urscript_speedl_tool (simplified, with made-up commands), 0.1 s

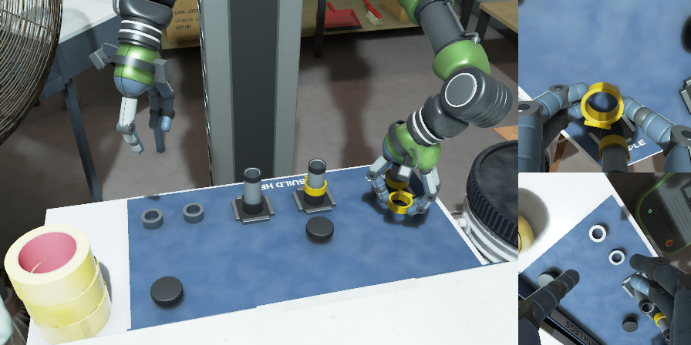R -176 466 682, 0 100 0, 34 0 94, 52, tips 0 -35 146, 12 34 147, -12 34 147. L 246 593 665, 0 100 0, -89 0 45, 32, tips 0 24 144, 12 -24 146, -12 -25 146. Base. Camera 663, 0 63 78, 100 0 0

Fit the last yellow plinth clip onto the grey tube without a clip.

right: speedl(in_tool([0.000, 0.000, 0.000, 0.00, 0.00, 0.00]), a=5)
right: rq_move(150)
right: set_thumb([0.000, 0.000, 0.000])
right: set_index([0.000, 0.000, 0.000])
right: set_middle([0.000, 0.000, 0.000])
left: speedl(in_tool([0.043, 0.184, -0.096, 0.00, 0.01, -0.59]), a=5)
left: rq_move(221)
left: set_thumb([0.000, 0.000, 0.000])
left: set_index([0.000, 0.000, 0.000])
left: set_middle([0.000, 0.000, 0.000])
set_base([0.000, 0.000, 0.00])
